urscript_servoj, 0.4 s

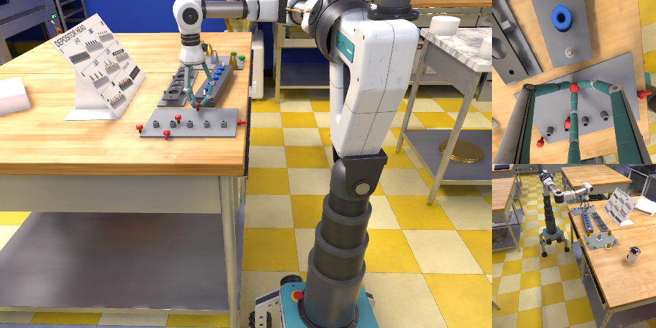R joints 26 84 -22 104 -96 94 71, 412 -455 938, 0 0 -100, -58 82 0, 16, tips 0 -14 199, 13 8 199, -12 8 199. Torso joints 361. Base. Camera 280 666 1438, -2 -83 -56, -100 4 -2
servoj([0.4594, 1.4581, -0.3853, 1.8230, -1.6681, 1.6383, 1.2468])
rq_move(232)
set_thumb([0.000, -0.014, 0.199])
set_index([0.013, 0.008, 0.199])
set_middle([-0.012, 0.008, 0.199])
set_torso([0.361])
set_base([0.000, 0.000, 0.0000])

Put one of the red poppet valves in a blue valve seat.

servoj([0.5143, 1.5225, -0.3373, 1.7891, -1.5900, 1.7193, 1.1889])
rq_move(254)
set_thumb([0.000, -0.003, 0.196])
set_index([0.000, -0.001, 0.194])
set_middle([0.002, 0.000, 0.194])
